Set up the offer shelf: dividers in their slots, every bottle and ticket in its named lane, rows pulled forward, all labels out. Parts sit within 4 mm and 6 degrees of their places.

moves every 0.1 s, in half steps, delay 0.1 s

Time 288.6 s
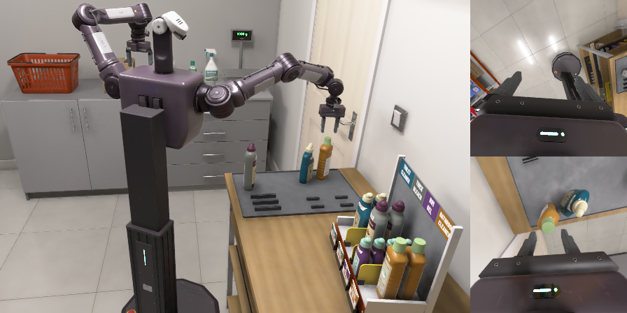C527 R616680669500600500400500498050e553593622 L385625727500600500593500463110e348559660

R498542496
R498544496
R498538498
R496528498
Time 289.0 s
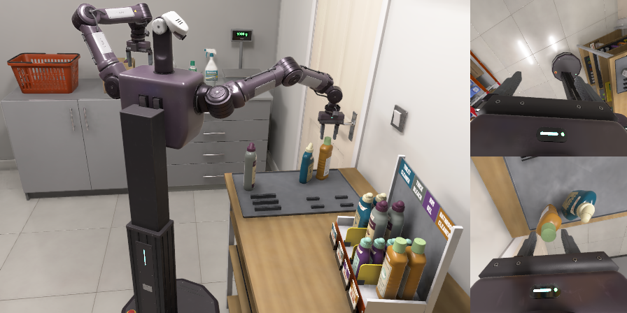C527 R616689668500600500400500497050e554597622 L385625727500600500593500463110e348559660

R496518498
R496508498
hold
hold
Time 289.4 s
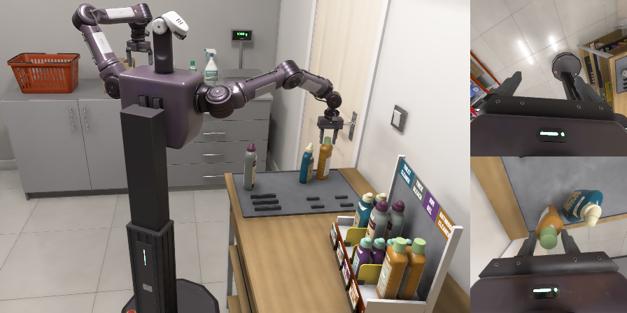C527 R616694668500600500400500498050e555600622 L385625727500600500593500463110e348559660

hold
hold
R498498498500500500478
hold
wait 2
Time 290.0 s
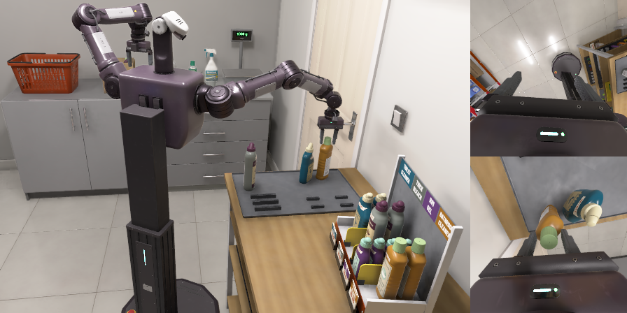C527 R617694668500600500400500498050e555600622 L385625727500600500593500463110e348559660

hold
hold
hold
hold
R496490496
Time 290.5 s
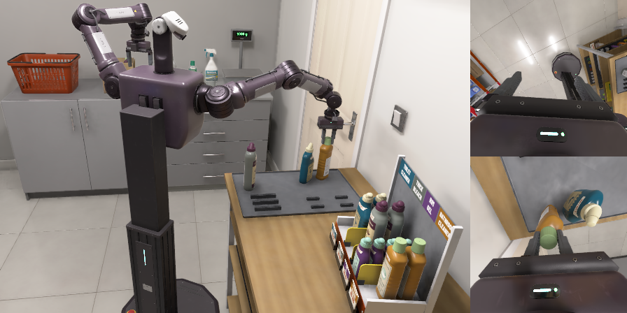C527 R616694668500600500400500498033e555600622 L385625727500600500593500463110e348559660

R496476496
R496460496
R495450494
R495450476500498500500
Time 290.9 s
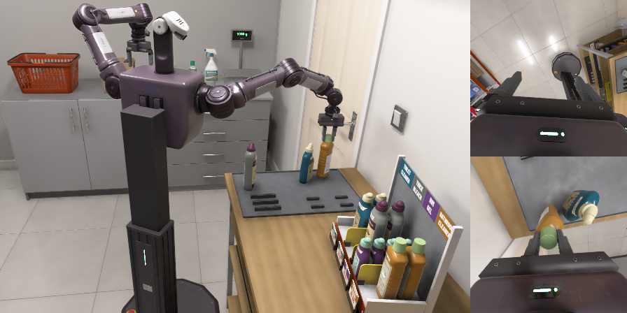C527 R617689668500600500400500497033e554598621 L385625727500600500593500463110e348559660

R495460450500494500500
R492470422500490500500
R488476403500488500500
R482474391500488500500
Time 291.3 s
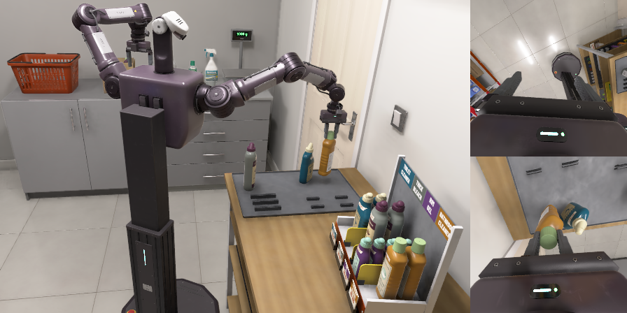C527 R616682656500600500400500492033e555590612 L385625727500600500593500463110e348559660

R478472390500486500500e494468408
R477472398500486500500e487474415
R476474408500488500500e484480425
R480478426500492500500e486486443
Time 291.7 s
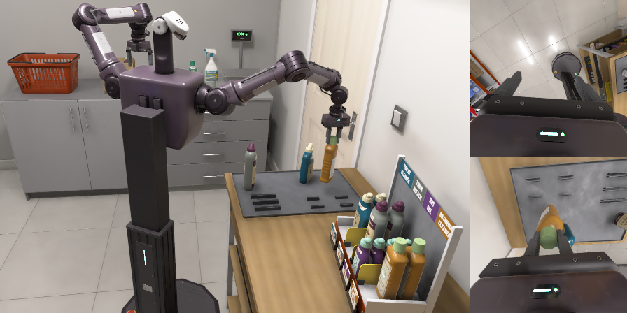C527 R612677633500600500402500482033e554584590 L385625727500600500593500463110e349559660

R488484449500494500500e488488467
R493490471
R497492488
R498494496500500500500
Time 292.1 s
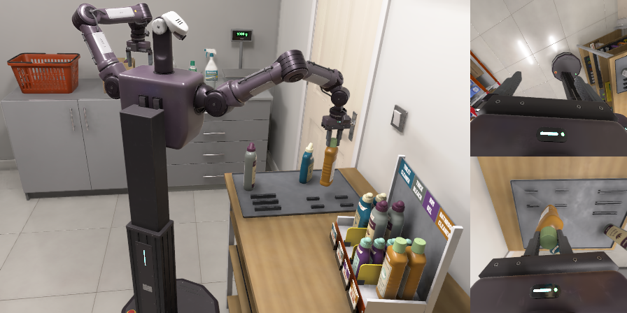C527 R610675623500600500402500478033e551581580 L385625727500600500593500463110e349559660

hold
R496494498
hold
hold
R496492498
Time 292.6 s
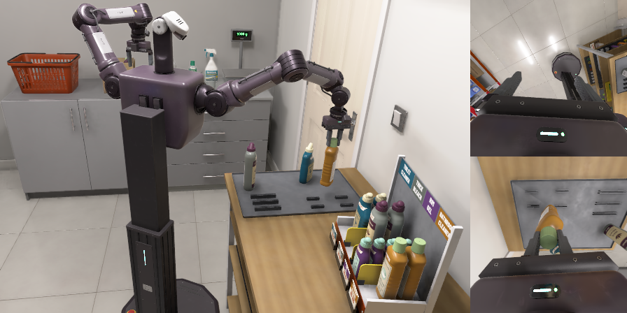C527 R610675623500600500402500478033e551581580 L385625727500600500593500463110e349559660

hold
hold
hold
B497498500
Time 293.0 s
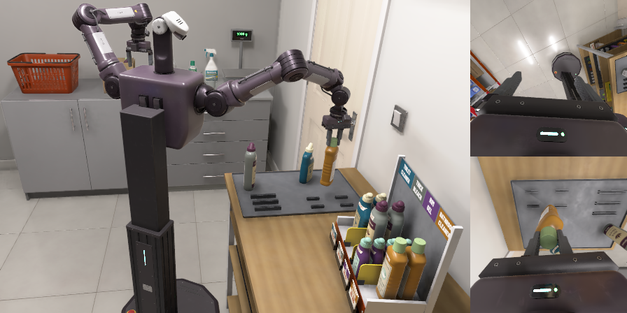C527 R610675623500600500402500478033e551581580 L385625727500600500593500463110e349559660

B487492500
B473485501
B462478502
B455474502
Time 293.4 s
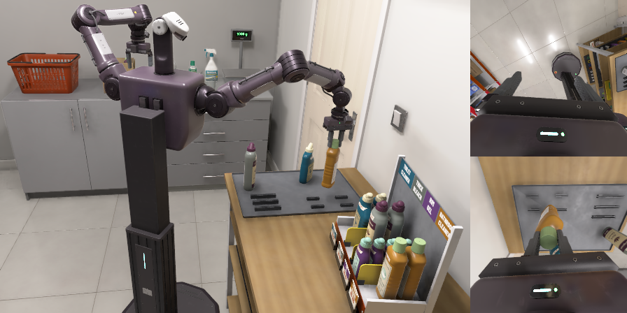C527 R611675617500600499403500478033e551581573 L385626721500600499593500464110e349559653

B453472501
B455474501
B463479501
B476486501
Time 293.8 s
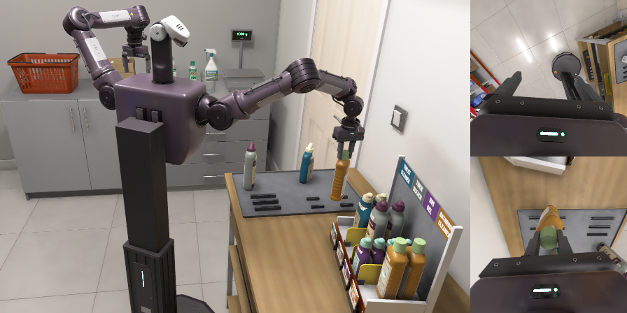C527 R615675590500600501403500477033e555581551 L389624692500600501593500464110e352559630

B490494500
hold
hold
hold
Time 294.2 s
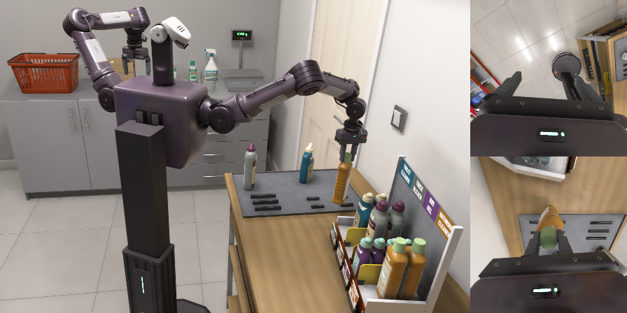C527 R615675588500600500403500477033e556581544 L389625690500600500593500464110e354559623

hold
hold
hold
hold
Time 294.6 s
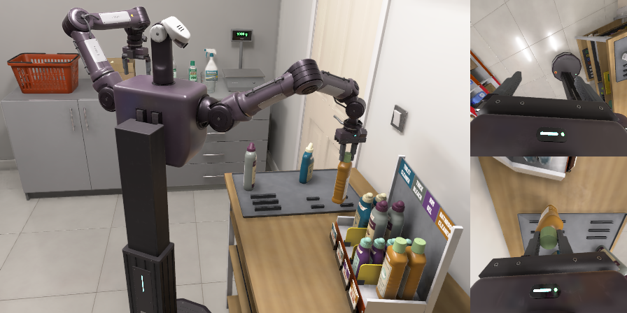C527 R616675587500600500403500477033e556581544 L390625690500600500593500464110e354559623

hold
hold
R489490491500498500500 L494502503
R483484472500496500500
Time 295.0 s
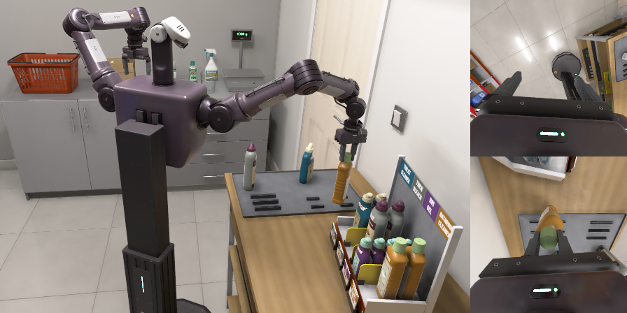C527 R615675588500600500403500477033e556581544 L389625691500600500593500464110e354559623

R472472446500492500500
R465464427500490500500
R457462416500488500500 L495498494
R453466410500486500500
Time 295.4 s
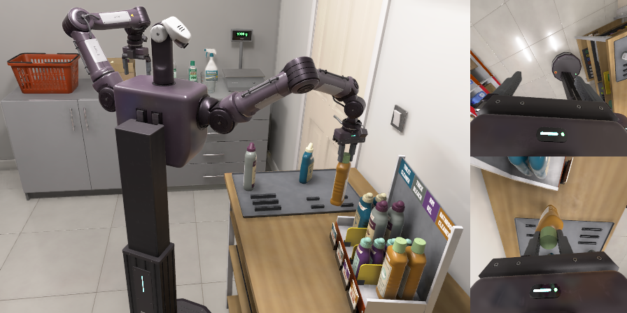C527 R610670575500600500404500471033e551577535 L390625690500600500593500464110e354559622

R454476406500484500500e438468448
R458486402498484500500e442482446
R463494397498486500500e453508434
R467502395500486500500e459526428
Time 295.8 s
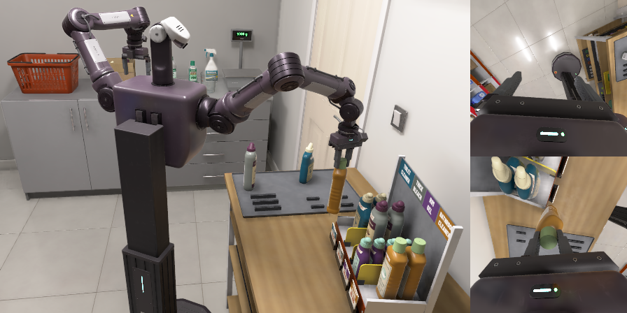C527 R601666554500600500408500460033e538571521 L389625690500600500593500464110e354559623

R475504392500486500500e460522440
R479504392500486500500
R485500393498488500500
R488498397498488500500
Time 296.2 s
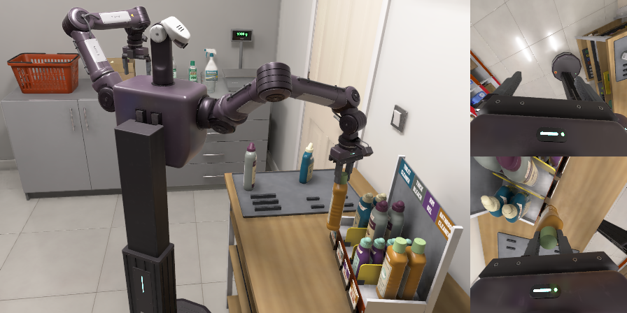C527 R596668530500600501413500450033e528575508 L390625689500600500593500464110e354559623

R491498396500488498500
R493498394500490498500e480506484
R493498392498490500500e488520477
R491498390498490500500e492524477
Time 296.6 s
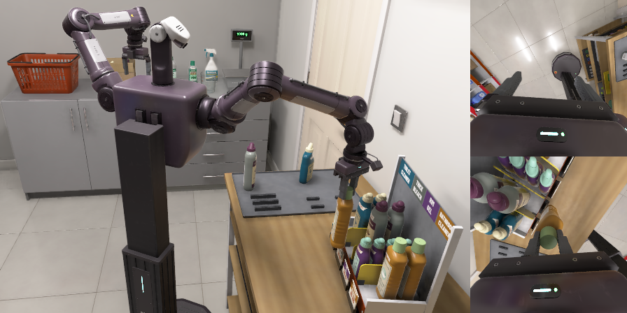C527 R595668508500600501418500443033e522575505 L389625690500600500593500464110e354559623

R489498389500490500500e494516484
R489496393500490500500
R492492402498492498500
R497492414498492498500
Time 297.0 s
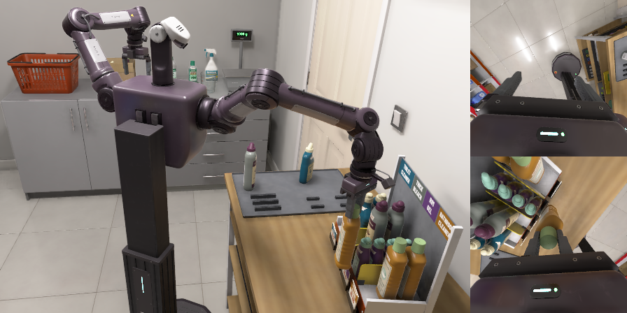C527 R593668484499600501422500437033e522578502 L390625689500600500593500464110e354559623

R502494436
R504496461498496500500
R502496482
hold
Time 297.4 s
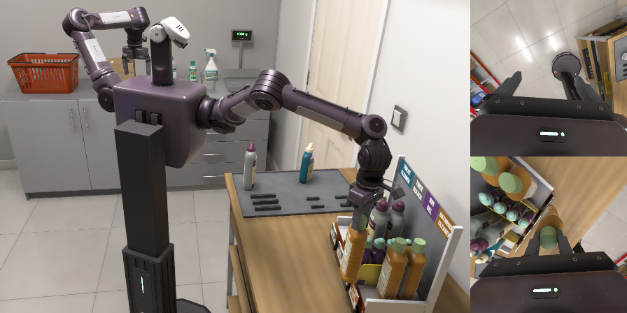C527 R594668472500600500425500434033e525580503 L390625690500600500593500464110e354559623

hold
hold
hold
hold
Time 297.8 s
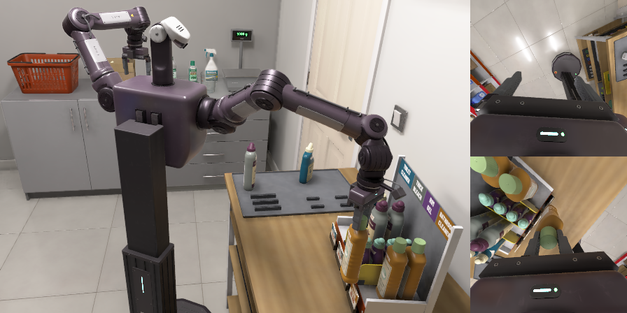C527 R594668472500600500425500434033e526580503 L389625690500600500593500464110e354559623

R498498498
R498500498
hold
hold
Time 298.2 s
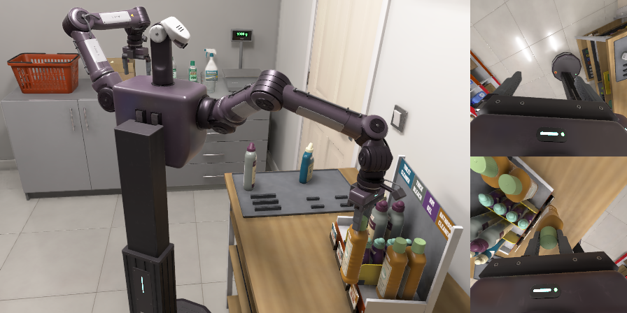C527 R595668471500600500425500434033e526580503 L390625690500600500593500464110e354559623

hold
R503494488
R514496477502498500500
R533504472500496498500
R550512475500494498500
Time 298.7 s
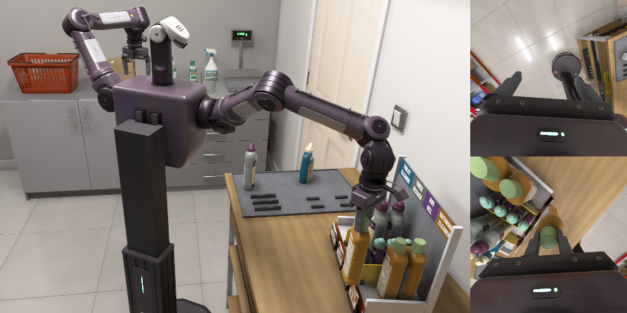C527 R596668469500600501425500434033e529581504 L389625690500600500593500464110e354559623

R553520485
R544526494498498500500
R528530497
R514528499
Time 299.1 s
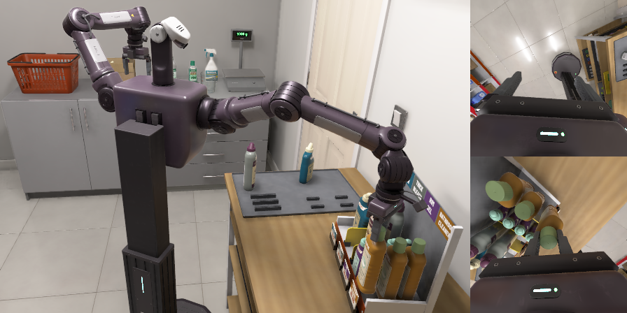C527 R607673466500600501427500431033e541589508 L390625690500600500593500464110e354559623

R504526500
R498522498
R498516496
R498512498
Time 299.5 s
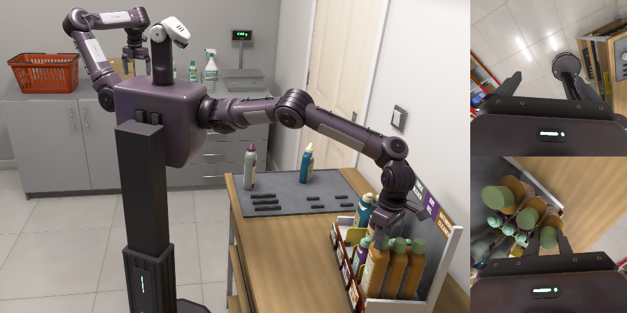C527 R610680465500600500427500432033e544594508 L389625690500600500593500464110e354559623

hold
hold
R496500502
hold
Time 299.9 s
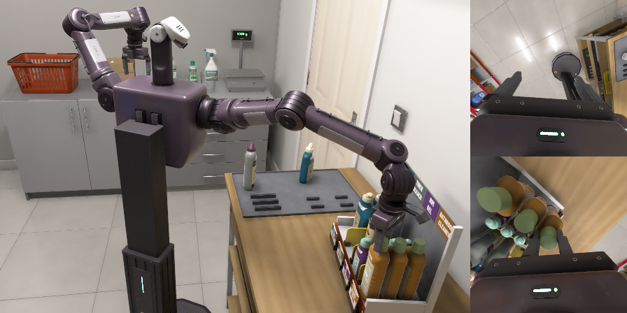C527 R610682465500600500427500432033e544595508 L390625690500600500593500464110e354559623

hold
R498496498500500500500
hold
hold
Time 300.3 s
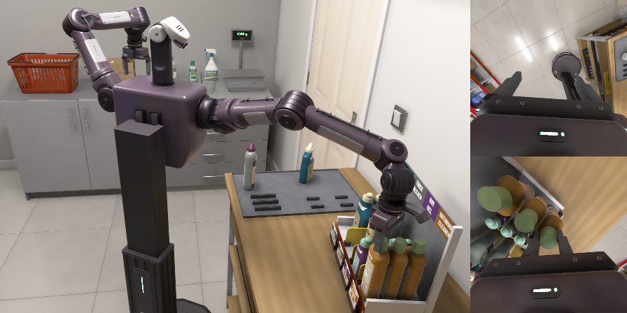C527 R610682465500600500427500431033e544595508 L390625690500600500593500464110e354559623

hold
hold
hold
hold
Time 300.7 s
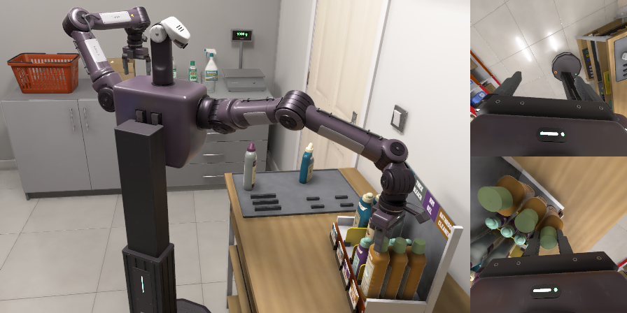C527 R610682465500600500427500431033e544595508 L390625690500600500593500464110e354559623

hold
R496496500500500500523
R496498500
hold
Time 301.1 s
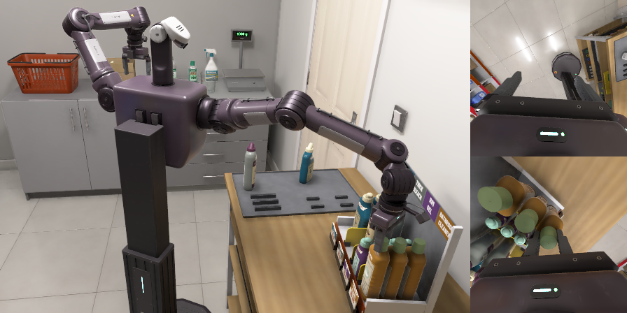C527 R610682465500600500427500431033e544595508 L390625690500600500593500464110e354559623

hold
hold
hold
hold
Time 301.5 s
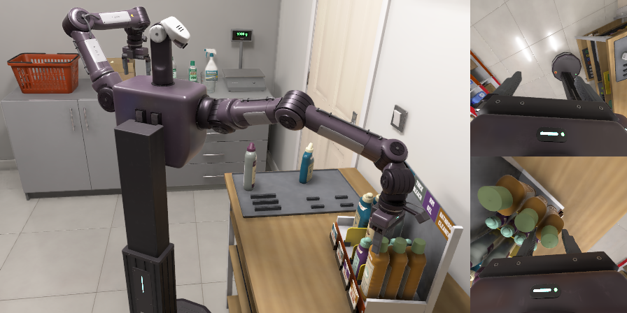C527 R610681465500600500427500431056e544595508 L389625690500600500593500464110e354559623

R498492498
R496480498502500500500
R496464498
R496450498
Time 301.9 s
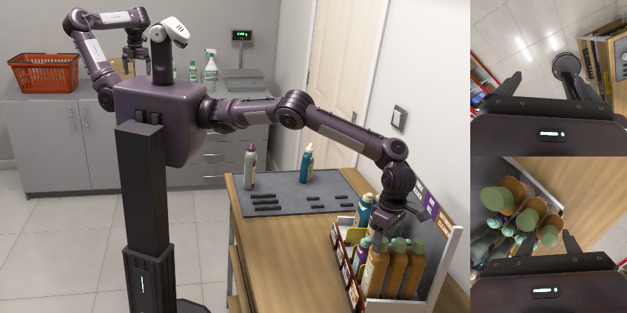C527 R610680465500600500427500431056e545594508 L390625690500600500593500464110e354559623

R494450505
R491458515500498500500
R486476538500494500500
R482492564500488500500
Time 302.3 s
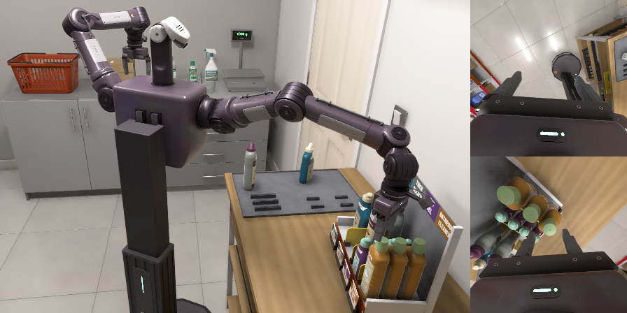C527 R610670467500600500428500431056e543589510 L390625690500600500593500464110e354559623

R476502585500486500500
R474508597500484500500
R474510601502482500500
R474512603502482500500
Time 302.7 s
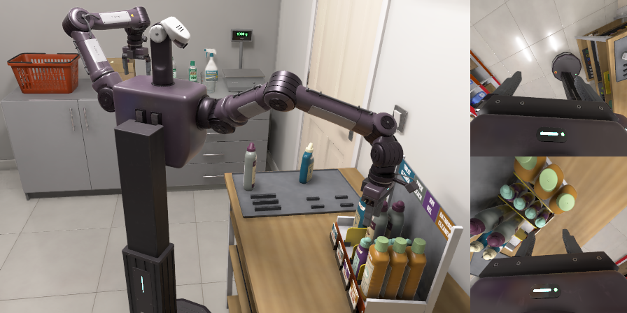C527 R605670484500600499435500424056e534581507 L389625690500600500593500464110e354559623

R474514603500482500500
R474512603500482500500
R470510604502482500500
R466506600502482500500
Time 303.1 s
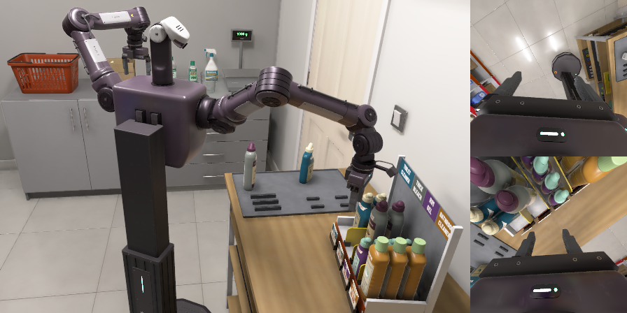C527 R600673508500600499446500416056e528578506 L390625690500600500593500464110e354559623

R460504601502482500500
R458502599502482502500e500504496
R454498597500482502500e504506498
R453496595500482500500
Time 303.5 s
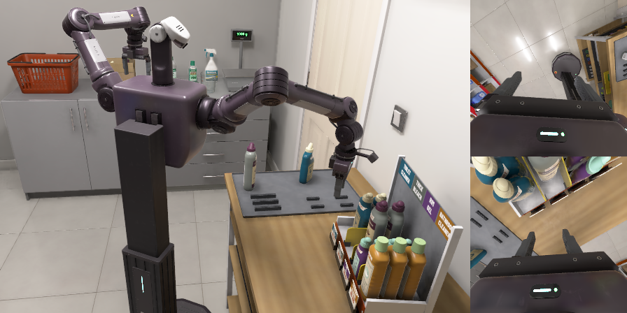C527 R593674530500600500459500409056e526578505 L389625690500600500593500464110e354559623

R449496596502482500500
R447494596502482500500
R447492594500482502500
R447490592500482502500
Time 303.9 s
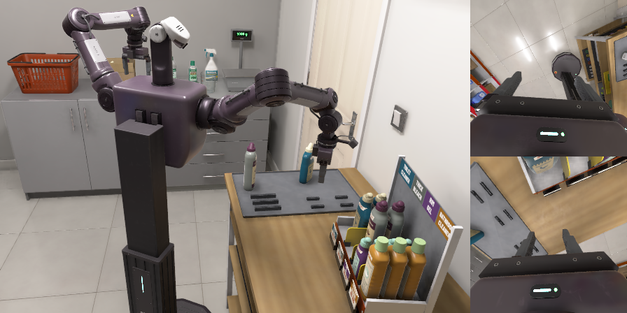C527 R582674552501600500472500404056e528578505 L390625690500600500593500464110e354559623

R447490592502482500500
R445490592502482500500
R449490588500484502500
R454492579500484502500e541492546
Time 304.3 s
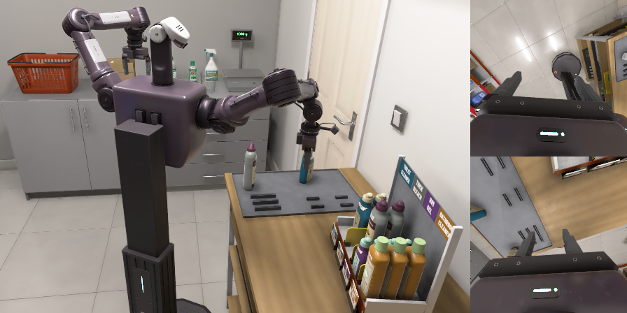C527 R571672573501600500485500401056e536580510 L389625690500600500593500464110e354559623

R464494562502488500500e526486542
R474496539502492500500
R486496520
hold
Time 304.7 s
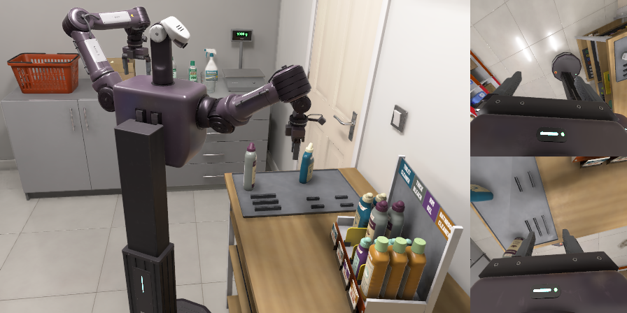C527 R563671587500600500495500400056e543579518 L389625690500600500593500464110e354559623

R498498496
hold
hold
hold
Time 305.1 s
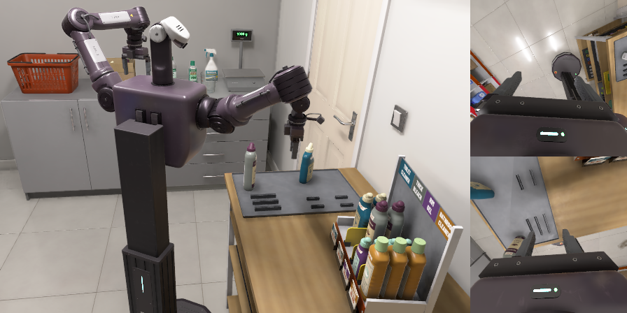C527 R562670588500600501495501400056e543580518 L389625690500600500593500464110e354559623

hold
R500500500
hold
R500498498
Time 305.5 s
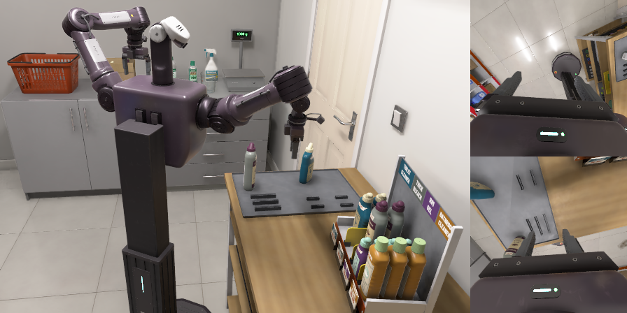C527 R563670588500600500495500400056e543580518 L389625690500600500593500464110e354559623

hold
hold
B500501502
B501506512
B503516528
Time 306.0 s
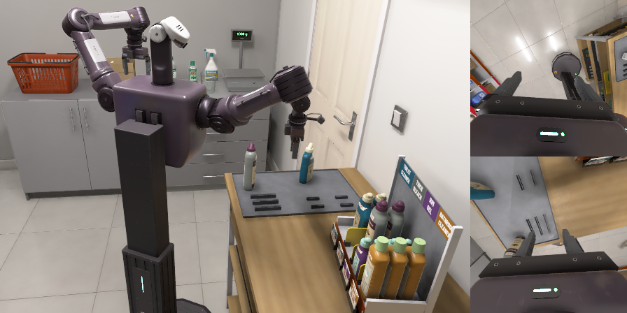C527 R563670588500600501495501400056e543580518 L389625690500600500593500464110e354559623

B504525545
B505531556
B505534560
B505532556
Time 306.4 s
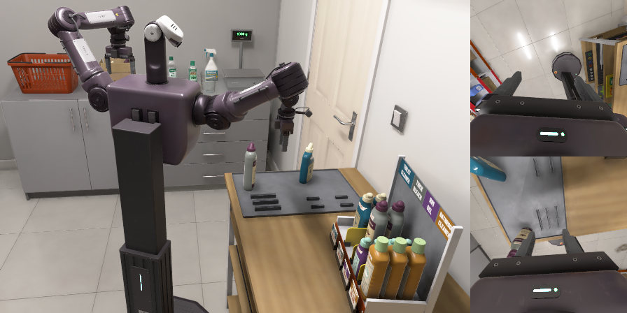C527 R551671608500600501507501400056e540580537 L366625688500600500597500476110e338559617

B504525546
B503516530
hold
hold
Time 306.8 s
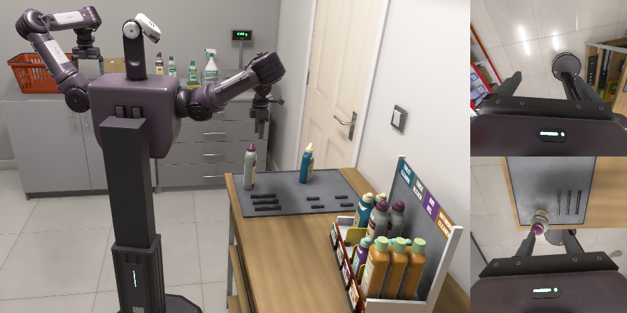C527 R529670630501600500522500402056e531579557 L335626683501600500599499490110e321559608

R513504498500500502500
hold
hold
hold
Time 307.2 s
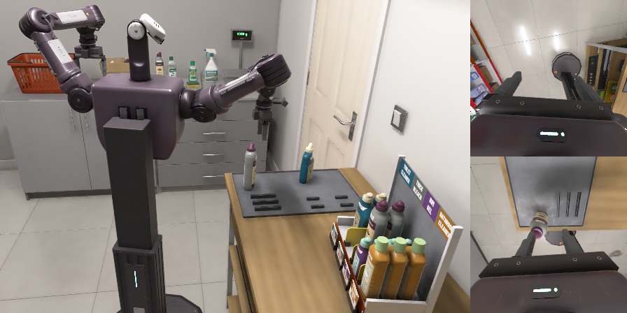C527 R534671629499600500521500402056e532580558 L340624682500600500599500490110e322559608

hold
hold
hold
hold
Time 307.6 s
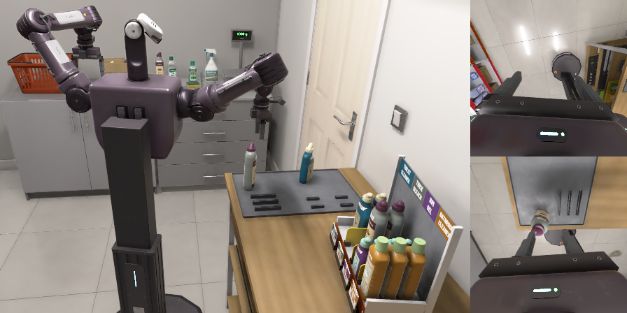C527 R531670630500600500522500402056e532580558 L337625683500600500599500490110e321559608

hold
hold
hold
hold
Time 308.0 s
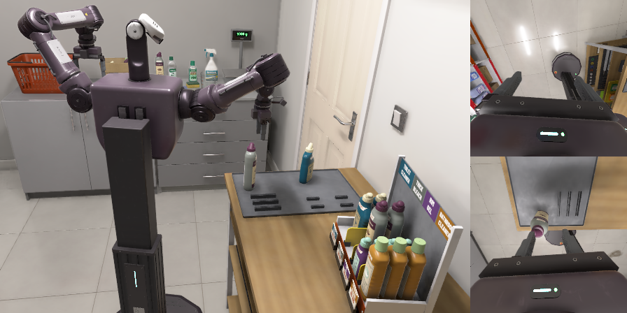C527 R532671630500600500522500402056e532580558 L338625682500600500599500490110e321559608

hold
R489504504500498500500
R479510515500496500500
R467520527500492500500
